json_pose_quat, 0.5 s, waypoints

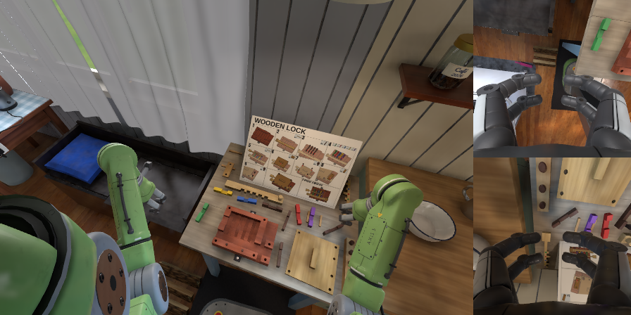R 489 -299 962, 17 -5 -99, 1 100 -5, 30, tips 18 -23 130, 18 23 131, -18 23 131, -18 -23 130. L 362 388 988, 0 0 -100, 0 -100 0, 30, tips 18 23 131, 18 -23 130, -18 -23 130, -18 23 130. Base. Camera 111 20 1666, 60 15 -78, 24 -97 0
{"right": {"position": [0.489, -0.299, 0.962], "rotation": [0.083, 0.001, 0.996, -0.023], "gripper": 0.030, "thumb": [0.018, -0.023, 0.130], "index": [0.018, 0.023, 0.131], "middle": [-0.018, 0.023, 0.131], "ring": [-0.018, -0.023, 0.130]}, "left": {"position": [0.362, 0.388, 0.988], "rotation": [0.000, -1.000, 0.000, 0.002], "gripper": 0.030, "thumb": [0.018, 0.023, 0.131], "index": [0.018, -0.023, 0.130], "middle": [-0.018, -0.023, 0.130], "ring": [-0.018, 0.023, 0.130]}, "base": [0.000, 0.000, 0.000]}

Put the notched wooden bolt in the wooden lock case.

{"right": {"position": [0.487, -0.300, 0.963], "rotation": [0.084, 0.001, 0.996, -0.022], "index": [0.018, 0.023, 0.130], "middle": [-0.018, 0.023, 0.130]}, "left": {"position": [0.360, 0.387, 0.990], "rotation": [0.001, -1.000, 0.000, 0.001], "index": [0.018, -0.023, 0.131], "middle": [-0.018, -0.023, 0.131], "ring": [-0.018, 0.023, 0.131]}, "base": [0.018, 0.008, 0.015]}
